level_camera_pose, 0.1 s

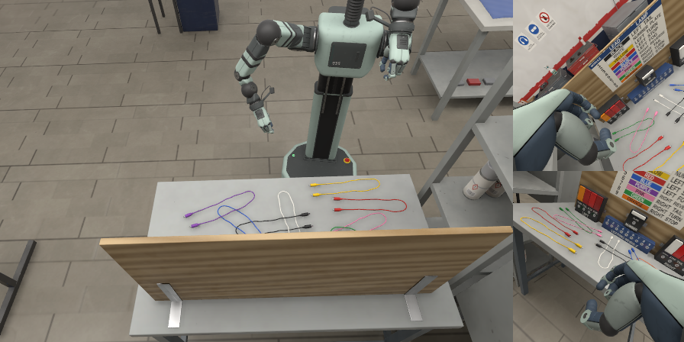R 40 1093 1024, 42 91 5, 12 0 -99, 10, tips 14 24 91, 15 55 92, 5 37 63, -9 34 56. L 353 632 797, -16 99 -1, -6 0 100, 10, tips 15 -24 91, 15 -55 92, 5 -36 62, -9 -34 56. Base. Camera 1247, -2 81 59, 100 3 0
R510773506542591505512500401010t500500500i500500500m500500500r500500500 L588658449484599499494500600010t500500500i500500500m500500500r500500500 B500500500

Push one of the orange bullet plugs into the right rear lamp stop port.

Rt500499500m500500501 Lt500501500 B534467485
